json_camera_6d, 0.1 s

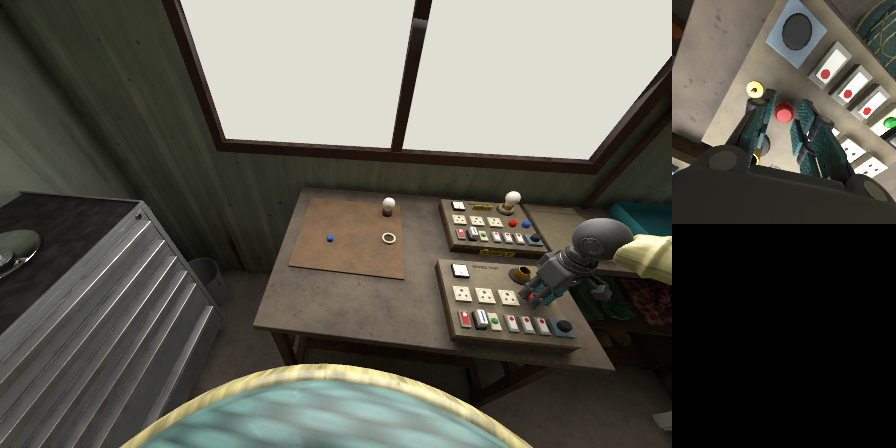R 540 195 674, -1 71 71, -97 17 -18, 31. Base. Camera 691, 0 -71 -71
{"arm": {"position": [0.540, 0.195, 0.674], "rotation": [0.249, 0.687, -0.683, -0.969, 0.172, -0.180], "gripper": 0.031}, "base": [0.000, 0.000, 0.000]}

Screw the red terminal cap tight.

{"arm": {"position": [0.540, 0.195, 0.674], "rotation": [0.248, 0.687, -0.683, -0.969, 0.171, -0.180], "gripper": 0.016}, "base": [0.000, 0.000, 0.000]}
